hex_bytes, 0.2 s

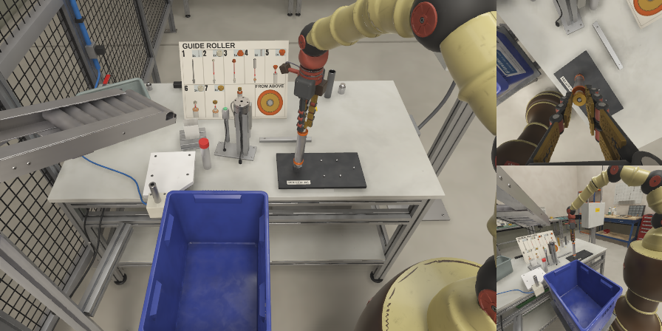R 161 743 823, -1 100 -1, 54 1 84, 23. Base. Camera 976, -1 75 66, 100 1 0

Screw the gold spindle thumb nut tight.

8087FF8027FD801BE4BF3800800800
